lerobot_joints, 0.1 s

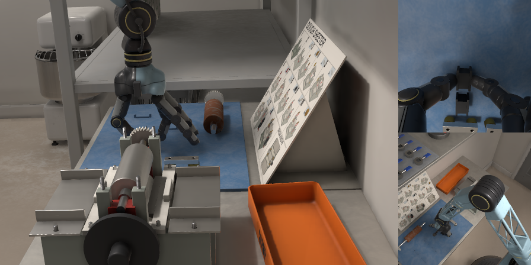R joints -7 41 7 119 -11 21 16, 607 125 37, 0 1 -100, 99 11 0, 20, tips 0 -24 175, 30 111 168, 0 19 177, -30 114 166. Torso joints 541. Camera 892 -1083 503, -12 93 -35, 99 12 -4
{"j1.pos": -7.1, "j2.pos": 40.9, "j3.pos": 6.6, "j4.pos": 118.8, "j5.pos": -10.8, "j6.pos": 20.5, "j7.pos": 15.9, "grip.pos": 13, "thumb_x.pos": 0.0, "thumb_y.pos": -23.8, "thumb_z.pos": 175.3, "index_x.pos": 30.3, "index_y.pos": 111.1, "index_z.pos": 167.9, "middle_x.pos": 0.0, "middle_y.pos": 19.2, "middle_z.pos": 177.3, "ring_x.pos": -30.3, "ring_y.pos": 113.5, "ring_z.pos": 166.2, "t1.pos": 540.8}

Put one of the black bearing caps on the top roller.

{"j1.pos": -7.1, "j2.pos": 40.8, "j3.pos": 6.6, "j4.pos": 118.8, "j5.pos": -10.8, "j6.pos": 20.6, "j7.pos": 15.9, "grip.pos": 3, "thumb_x.pos": 0.0, "thumb_y.pos": -14.3, "thumb_z.pos": 172.4, "index_x.pos": 30.3, "index_y.pos": 103.1, "index_z.pos": 172.8, "middle_x.pos": 0.0, "middle_y.pos": 6.9, "middle_z.pos": 172.3, "ring_x.pos": -30.3, "ring_y.pos": 105.5, "ring_z.pos": 171.2, "t1.pos": 540.9}
